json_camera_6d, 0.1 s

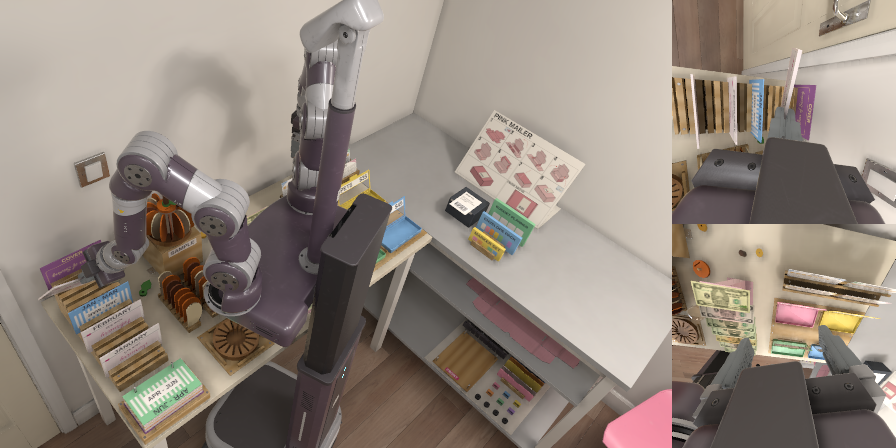R -103 -245 1712, -14 69 71, 43 -60 67, 94. L -614 130 1328, -71 37 60, -44 -90 3, 3. Base. Camera 1434, 13 -69 -71
{"right": {"position": [-0.103, -0.245, 1.712], "rotation": [-0.891, -0.398, 0.219, 0.433, -0.601, 0.672], "gripper": 0.094}, "left": {"position": [-0.614, 0.130, 1.328], "rotation": [-0.556, 0.239, -0.796, -0.435, -0.900, 0.034], "gripper": 0.003}, "base": [0.000, 0.000, 0.000]}

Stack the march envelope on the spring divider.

{"right": {"position": [-0.103, -0.245, 1.711], "rotation": [-0.891, -0.397, 0.219, 0.433, -0.602, 0.671], "gripper": 0.094}, "left": {"position": [-0.602, 0.164, 1.315], "rotation": [-0.482, 0.205, -0.852, -0.338, -0.941, -0.035], "gripper": 0.000}, "base": [0.000, 0.000, 0.000]}
